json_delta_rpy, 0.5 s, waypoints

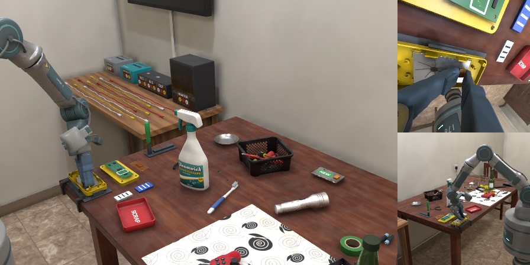R 437 -246 35, -37 -16 -91, -69 -61 39, 12. Base. Camera -770 -752 780, 90 9 -42, 8 -100 -5

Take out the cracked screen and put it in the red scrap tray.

{"arm": {"position": {"x": -0.9, "y": -0.3, "z": -2.6}, "rotation": {"roll": -0.4, "pitch": 0.7, "yaw": 0.0}, "grip": 0.09}}
